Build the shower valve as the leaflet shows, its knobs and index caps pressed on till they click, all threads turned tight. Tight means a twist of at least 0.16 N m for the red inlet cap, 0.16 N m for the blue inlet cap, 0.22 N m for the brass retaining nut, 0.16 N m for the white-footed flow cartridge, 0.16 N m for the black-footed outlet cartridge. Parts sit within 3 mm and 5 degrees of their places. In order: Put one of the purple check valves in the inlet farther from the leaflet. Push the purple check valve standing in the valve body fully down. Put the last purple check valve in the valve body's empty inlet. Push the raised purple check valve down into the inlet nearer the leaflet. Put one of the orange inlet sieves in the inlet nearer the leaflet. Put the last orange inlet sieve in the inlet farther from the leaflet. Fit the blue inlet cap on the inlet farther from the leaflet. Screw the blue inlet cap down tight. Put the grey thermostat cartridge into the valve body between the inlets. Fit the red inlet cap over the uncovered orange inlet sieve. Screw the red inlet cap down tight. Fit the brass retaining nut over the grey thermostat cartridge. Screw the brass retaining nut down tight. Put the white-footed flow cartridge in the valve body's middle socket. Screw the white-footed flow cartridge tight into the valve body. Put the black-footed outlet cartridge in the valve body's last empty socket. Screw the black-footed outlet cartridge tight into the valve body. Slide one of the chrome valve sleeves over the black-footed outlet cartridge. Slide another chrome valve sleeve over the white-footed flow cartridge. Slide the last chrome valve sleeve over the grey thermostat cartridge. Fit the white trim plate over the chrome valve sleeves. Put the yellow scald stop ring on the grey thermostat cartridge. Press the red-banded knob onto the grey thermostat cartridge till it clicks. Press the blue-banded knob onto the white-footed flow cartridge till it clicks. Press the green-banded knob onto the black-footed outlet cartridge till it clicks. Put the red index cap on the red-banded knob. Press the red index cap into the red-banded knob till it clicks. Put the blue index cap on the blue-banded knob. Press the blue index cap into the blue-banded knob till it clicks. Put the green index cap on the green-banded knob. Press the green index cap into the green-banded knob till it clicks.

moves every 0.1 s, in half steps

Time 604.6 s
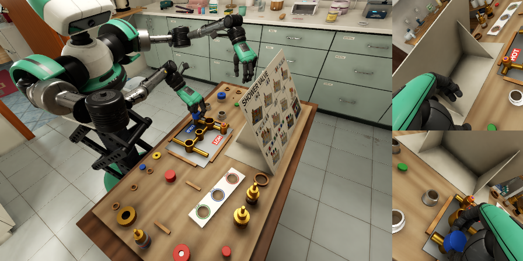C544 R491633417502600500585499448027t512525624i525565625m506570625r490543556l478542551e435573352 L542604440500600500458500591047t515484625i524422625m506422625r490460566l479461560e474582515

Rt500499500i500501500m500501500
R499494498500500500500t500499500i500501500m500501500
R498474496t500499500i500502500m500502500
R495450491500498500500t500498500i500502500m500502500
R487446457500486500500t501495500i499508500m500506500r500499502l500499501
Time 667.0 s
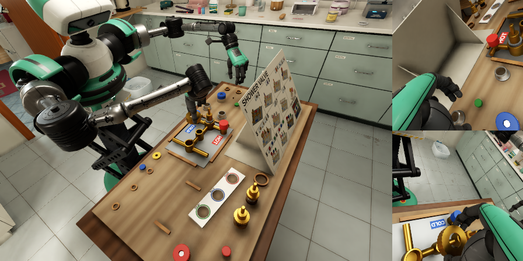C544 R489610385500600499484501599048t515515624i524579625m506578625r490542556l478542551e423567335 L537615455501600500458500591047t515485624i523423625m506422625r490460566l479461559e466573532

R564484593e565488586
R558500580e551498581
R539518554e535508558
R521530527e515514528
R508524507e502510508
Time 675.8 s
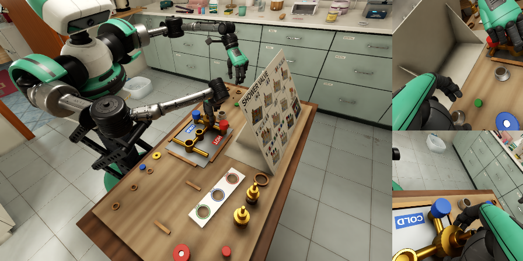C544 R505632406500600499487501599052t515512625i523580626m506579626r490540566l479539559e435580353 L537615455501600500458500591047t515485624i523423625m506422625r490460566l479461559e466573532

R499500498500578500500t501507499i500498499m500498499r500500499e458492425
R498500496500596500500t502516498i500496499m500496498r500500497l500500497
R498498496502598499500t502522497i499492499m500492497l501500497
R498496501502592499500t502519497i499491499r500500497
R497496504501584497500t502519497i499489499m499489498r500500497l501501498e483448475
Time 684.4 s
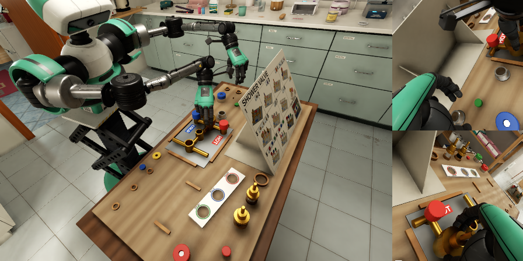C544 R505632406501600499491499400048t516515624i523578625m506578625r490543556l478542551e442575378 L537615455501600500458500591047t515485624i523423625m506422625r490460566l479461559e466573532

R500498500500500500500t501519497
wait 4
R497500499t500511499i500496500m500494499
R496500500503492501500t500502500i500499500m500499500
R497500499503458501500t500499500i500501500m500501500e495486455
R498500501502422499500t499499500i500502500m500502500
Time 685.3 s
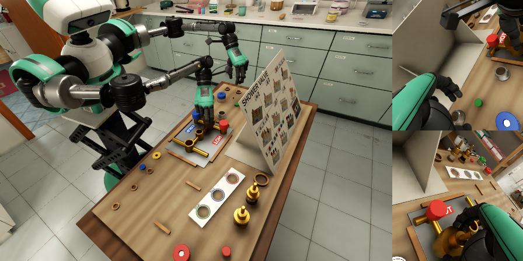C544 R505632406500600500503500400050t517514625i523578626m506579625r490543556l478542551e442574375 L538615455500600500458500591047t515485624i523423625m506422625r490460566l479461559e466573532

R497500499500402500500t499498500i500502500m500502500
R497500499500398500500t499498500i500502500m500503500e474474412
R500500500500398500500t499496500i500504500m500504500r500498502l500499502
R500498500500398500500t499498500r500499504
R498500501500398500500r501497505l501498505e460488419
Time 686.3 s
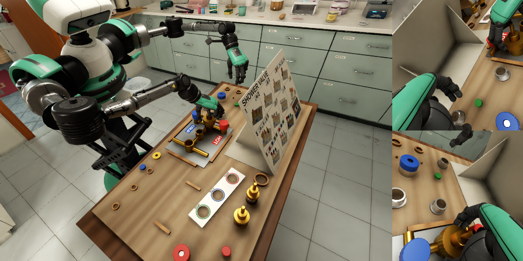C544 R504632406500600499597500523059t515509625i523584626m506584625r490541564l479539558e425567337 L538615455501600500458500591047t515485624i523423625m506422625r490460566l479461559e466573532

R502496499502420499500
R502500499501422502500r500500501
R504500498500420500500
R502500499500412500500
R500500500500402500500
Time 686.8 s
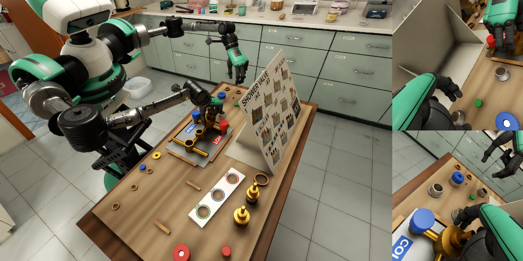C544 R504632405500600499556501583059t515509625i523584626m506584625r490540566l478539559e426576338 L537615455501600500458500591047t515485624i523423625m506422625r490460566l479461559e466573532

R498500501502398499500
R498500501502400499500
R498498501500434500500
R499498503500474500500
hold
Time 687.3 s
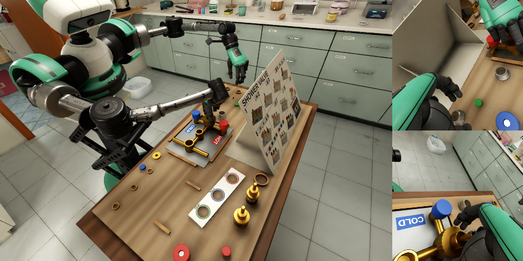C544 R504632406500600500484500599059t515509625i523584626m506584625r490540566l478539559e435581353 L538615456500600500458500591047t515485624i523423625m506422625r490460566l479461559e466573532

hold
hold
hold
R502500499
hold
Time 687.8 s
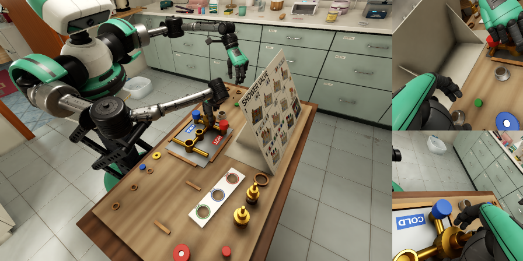C544 R504632406500600500484500599059t515509625i523584626m506584625r490540566l478539559e435581353 L537615455501600500458500591047t515485624i523423625m506422625r490460566l479461559e466573532

R499500498
hold
hold
hold
R501500502497500499500t500504500i500496500m500495500
hold
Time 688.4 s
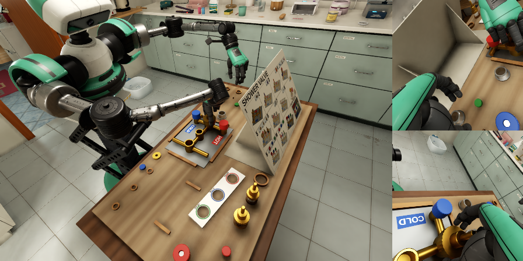C544 R504632406500600499484501599058t515510625i523583626m506583625r490540566l478539559e435580353 L537615455501600500458500591047t515485624i523423625m506422625r490460566l479461559e466573532

Rt500504500i500495500m500495500
R500498500500508500500t500504500i500495500m500495500
R502500499499542498500t500499500i500495500m501500500e479492455
R502500499499578498500t500501500i500499500m500499500
R499500498502596499500t500508499i499497499m500497499r500500499
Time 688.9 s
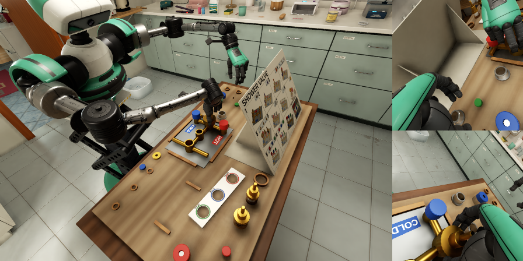C544 R505633406501600498513502599052t515512625i524579626m506579625r490540566l478539559e431579346 L537615456500600500458500591047t515485624i523423625m506422625r490460566l479461559e466573532

R499498498502598499500t501516498i499493499m500493498r500500497l501501498e459466438
R498498501502592499500t502519497i499490499m500491498
R498498501502584499500i499490499r500500497l501501497
R498498501501580497500t503519497i499488498m500489498r500500497e490466489
R498498501501580497500l500500498
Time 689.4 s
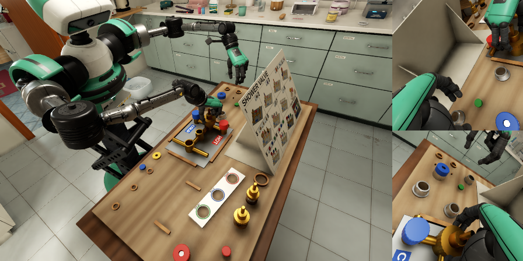C544 R505632406500600499581501558048t514515624i524578625m506578625r490541562l479540556e424570336 L538615455500600500458500591047t515485624i523423625m506422625r490460566l479461559e466573532

R499498503501582497500r500500497l500500498
R499500503502590499500l500500498
R499500503500598500500
R499500503499602498500t504519497i499490499r500501497l500501498e541498557
R499500503499604498500
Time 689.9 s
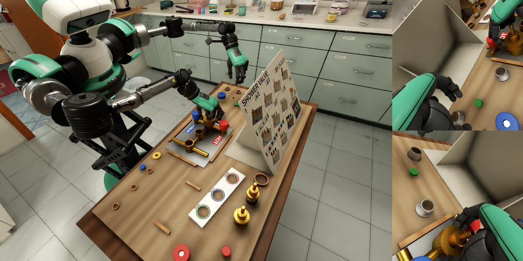C544 R505632405500600500598500479048t514514624i524577625m507577625r490541558l479540553e430568344 L537615455501600500458500591047t515485624i523423625m506422625r490460566l479461559e466573532

R501498502499604498500e546506580
R502500504499602498500t505520497r499501499l500501499
R502500504497580499500
R500500504498554501500
R501500502500540500500e513504538
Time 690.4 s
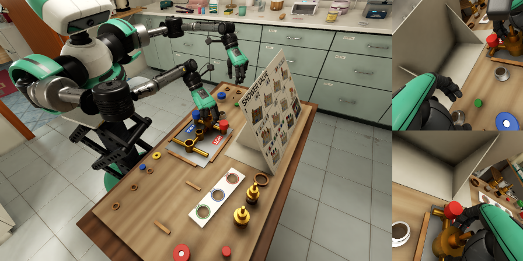C544 R505632405501600499555499416047t514514624i524577626m507577625r490542556l478542551e439571361 L537615455501600500458500591047t515485624i523423625m506422625r490460566l479461559e466573532

R501500502500536500500
R502500504498534501500
R502500504498536501500t506520497r500501499
R502500504500556500500
R504500503500580500500
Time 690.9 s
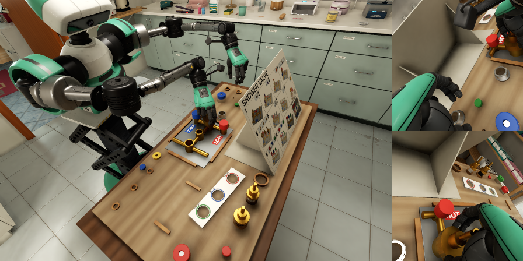C544 R505632405501600500520500402047t514515624i524577626m507577625r490543556l478542551e441573370 L537614455501600500458500591047t515485624i523423625m506422625r490460566l479461559e466573532

R502500504500566500500
Rt507519497m499491497
hold
hold
R500500500500500500500
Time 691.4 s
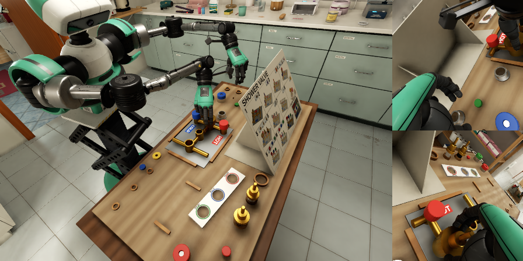C544 R505632406501600500491500400047t515515624i523577626m506577625r490543556l478542551e442576378 L537614455501600500458500591047t515485624i523423625m506422625r490460566l479461559e466573532

hold
hold
hold
R503500501t503513499i499492499m500493499
R504500503498492501500t501504500i500498500m500498500
R504500503498458501500t500499500i500501500m500501500
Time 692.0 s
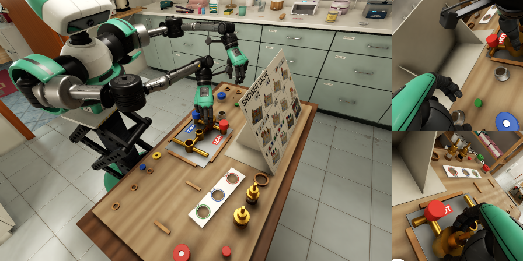C544 R505632406501600499496500400048t515515625i523579626m505578626r490543556l478542551e442576377 L537614455501600500458500591047t515485624i523423625m506422625r490460566l479461559e466573532

R504502503498420501500t500499500i500501500m500501500
R501502502498402501500t501498500i500501500m500502500e483474416
R497500499498398501500t500498500i500502500m500502500
R497500499499398503500t499495500i500505500m500504500r500499502l500499501
R498498501499398503500m501504500r500499504l501498503e463482416
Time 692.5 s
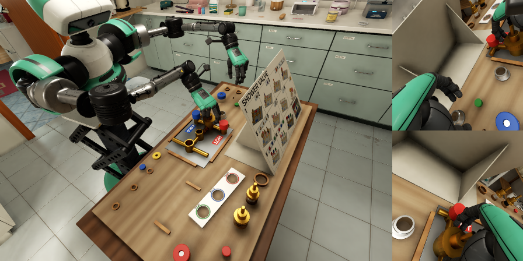C544 R505632406501600499569499428055t516511625i523581626m505581626r490542556l478542551e437571357 L537615455500600500458500591047t515485624i523423625m506422625r490460566l479461559e466573532

R500500500500398500500t499498500l501497504
R500498500500396500500r500499506l501499505e456490424
R499502498501396502500
R502500499501398502500t500501500i501500500r500500503l500500503e461500446
R501500497500406500500r500500502
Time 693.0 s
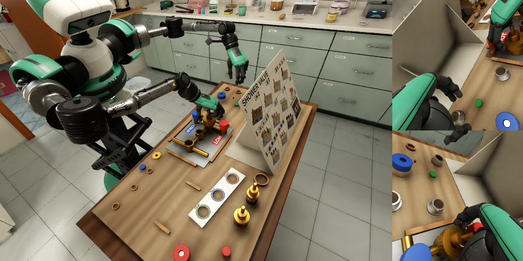C544 R504632406500600498597500523060t515509625i524584626m506584626r490541564l478539558e426569339 L538615455500600500458500591047t515485624i523423625m506422625r490460566l479461559e466574532

R501498497502414499500r500500502l500500502e483496480
R502498499503420501500
R504498498501422502500
R502500499501420502500r500499501
R502500499500412500500
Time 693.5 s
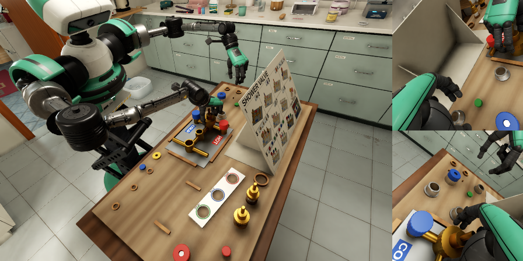C544 R505632406500600499556501583059t515510625i524584626m506584626r490540566l478539559e425573337 L537615455501600500458500591047t515485624i523423625m506422625r490460566l479461559e466573532

R500500500500402500500
R500500500500398500500
R501498502500402500500
R499498503500434500500
hold
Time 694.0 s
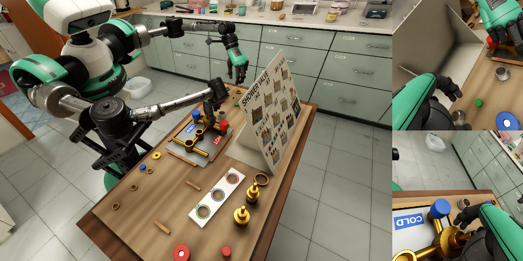C544 R505632406501600499484501599059t515510625i524584626m506584626r490540566l478539559e435581353 L538615456500600500458500591047t515485624i523423625m506422625r490460566l479461559e466573532

hold
hold
hold
R500500500500498500500
Rt500504500i500496500m500495500
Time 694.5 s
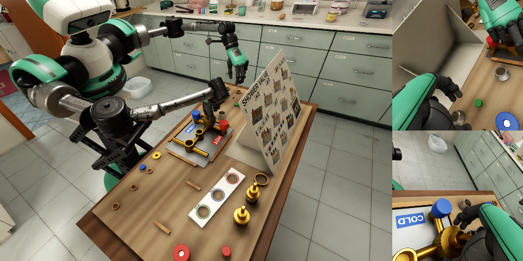C544 R505632406501600499484501599059t515510625i524584626m506584626r490540566l478539559e435580354 L537615455501600500458500591047t515485624i523423625m506422625r490460566l479461559e466573532

R500500500500500500500
R500500500498502501500t500504500m500495500
Rt499504500i500495500m500494500
R500498500500520500500t500499500i500494500m500494500
R500500500499558498500i500498500m500500499e466496439
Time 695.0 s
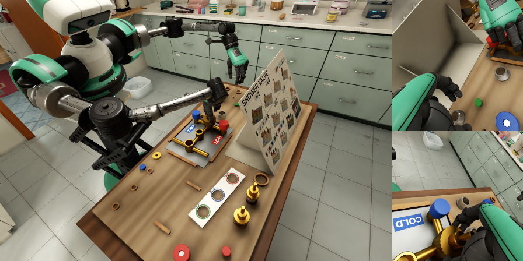C544 R505632406500600498489502599051t515512625i524578626m506578626r490540566l478539559e435581352 L538615455500600500458500591047t515485624i523423625m506422625r490460566l479461559e466573532

R498500496499588498500t501507499i499498499m500498499r500500499
R498498496502598499500t501516498i499495499m500495498r500500497l501500497e452472426
R499498498504596498500t501520497i499490498m500490497
R500498500503588496500m500489497r500500497
R500500500501582497500t501518497i499488498m499487497r500500497l501500498
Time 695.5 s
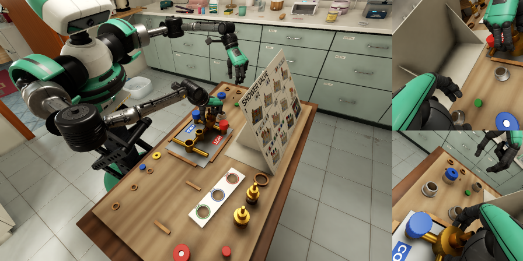C544 R505632406501600498565501576048t515515624i524577625m507578625r490540563l479539557e425573336 L537615455501600500458500591047t515485624i523423625m506422625r490460566l479461559e466573532

R500500500502582499500l501501498
R500500500502582499500i498490499r500500497l500500498
R500500500502584499500r500500497l500500498
R500500500502592499500
R500500500502602499500r500501498l500501498
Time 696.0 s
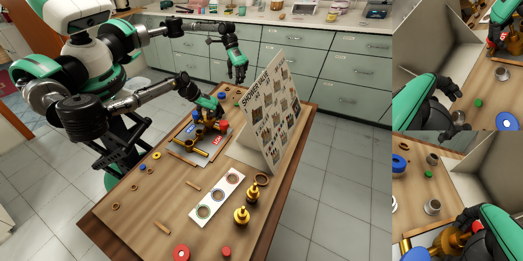C544 R505632406500600499600500500047t515515624i523577625m506577625r490540559l479540553e427567339 L537615455501600500458500591047t515485624i523423625m506422625r490460566l479461559e466573532

R500500500501604497500
R500500500499604498500
R500500500500604500500t502519497m500489497r500501499l500501498e545508582
R501500502500604500500
R499500503499604498500
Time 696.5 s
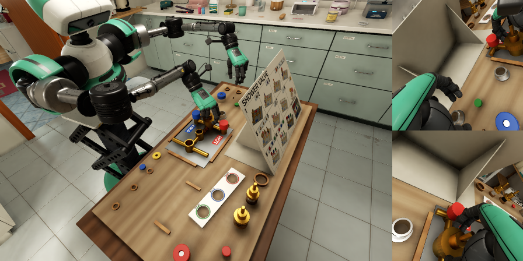C544 R505632406501600500558499418047t513514624i523576625m506577625r490541557l478541551e437570357 L537615455501600500458500591047t515485624i523423625m506422625r490460566l479461559e466574532

R499500503500604500500i500492499r499501499e529522595
R501500502500604500500
R499498503498592501500
R499498503499554503500t505519497r500501499
R499500503501518502500
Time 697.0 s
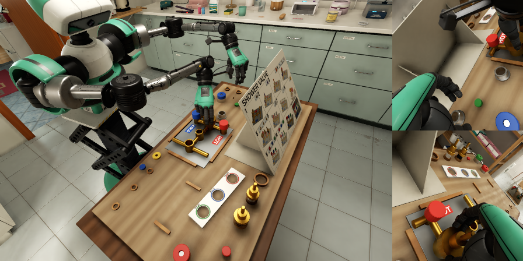C544 R505632405501600499491499400047t513515624i524576626m506577626r490542556l478541551e442576378 L537615455501600500458500591047t515485624i523423625m506422625r490460566l479461559e466573532

hold
hold
Rt503512499i499494499m500492498
R501500502501492502500t500503500i500499500m500498500
R501500502501458502500t500499500i500501500m500501500
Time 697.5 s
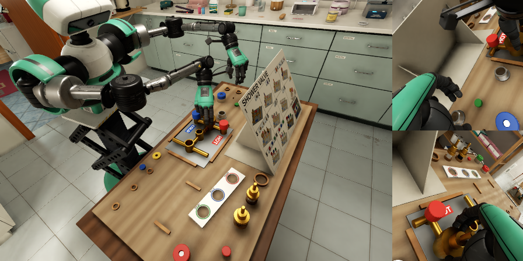C544 R505632405501600499492499400048t513514624i524577626m506578626r490543556l478541551e442576377 L537615455501600500458500591047t515485624i523423625m506422625r490460566l479461559e466573532

R501500502501420502500t500499500i500501500m500502500e492478432
R499500503499402503500t500498500i500501500m500502500
R498500501498398501500t499497500i500502500m500502500
R497500499500398500500t500495500i500506500m500505500r500499502l500499501e469476410
R497500499501398502500t501496500m500504500r500497503l500499503
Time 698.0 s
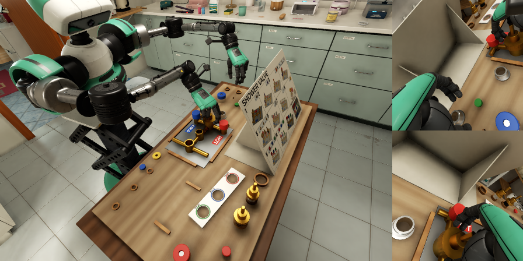C544 R505632406501600499576499435058t513509624i524582626m506583626r490542557l478541551e437570357 L537615455500600500458500591047t515485624i523423625m506422625r490460566l479461559e466574532

R498500501501398502500t501499500r500498506l501497504e457486418
R500500500501398502500t501501500r500499504l501499506
R502502499501396502500m502503500r500500503l501499504e457498435
R502502499501398502500t501501500r500500502
R500498500500406500500r500500502l500500502e473496465
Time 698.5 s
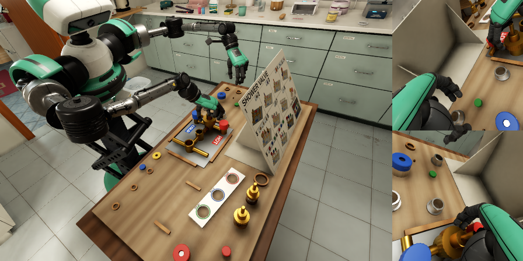C544 R504632406500600498597500523060t515509624i524584626m507584626r490540563l479539557e427568339 L538615455500600500458500591047t515485624i523423625m506422625r490460566l479461559e466574532

R500496500503414501500r500500502
R502498499503418501500m499500500r500500502l500500502e490510489
R504500498503420501500r500500502
R504498498503422501500r500500502
R500500500501414502500
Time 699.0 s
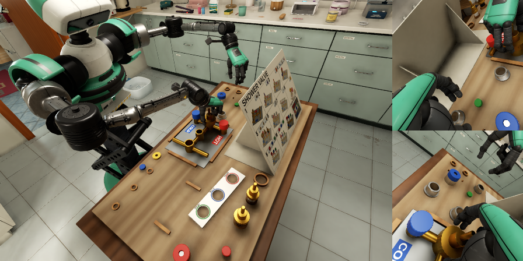C544 R505632406500600499556501583060t515510624i524584626m506584626r490540566l478539559e425573337 L537615455501600500458500591047t515485624i523423625m506422625r490460566l479461559e466573532

R500498500500402500500
R500500500500396500500
R501500502500402500500
R499498503500434500500
hold
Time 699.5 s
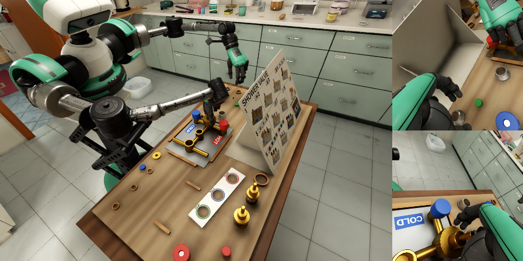C544 R505632406500600499484501599060t515510624i524584626m506584626r490540566l478539559e435580353 L538615456500600500458500591047t515485624i523423625m506422625r490460566l479461559e466573532

hold
hold
hold
hold
Rt500505500i500496500m500495500
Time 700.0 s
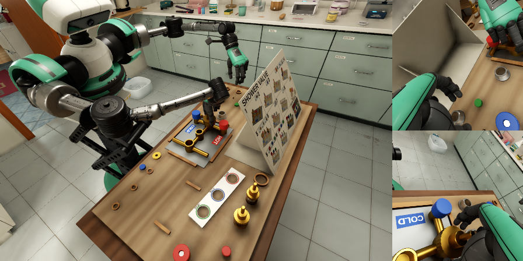C544 R505632406501600499484501599059t515510624i524584626m506584626r490540566l478539559e435580354 L537615455500600500458500591047t515485624i523423625m506422625r490460566l479461559e466573532

R500500500
Rt500505500i500496500m500495500
R500500500500508500500t500504500i500495500m500495500
R500500500500542500500t500499500i500495500m500495500
R499500498499578498500i500495500m500499500e458492423
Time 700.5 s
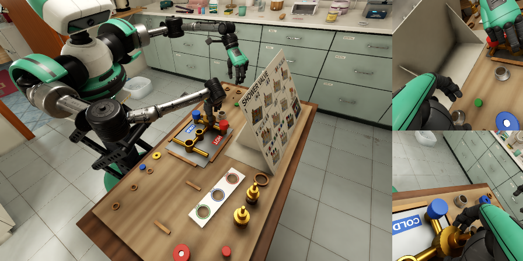C544 R505632406500600498504502600050t514512624i524578626m506578626r490540566l478539559e433580350 L538615456500600500458500591047t515485624i523423625m506422625r490460566l479461559e466573532

R498500496501596497500t501507500i499498500m500497499r500500499
R498500496502598499500t502516498i499495499m500494498r500500497l501501498e458464436
R499500498502592499500t502521497i499492498m500491497
R500500500502584499500t502519497i499490498m500490497r500500497l501501497
R498500501502582499500t502519497i499489498m500489497r500500497
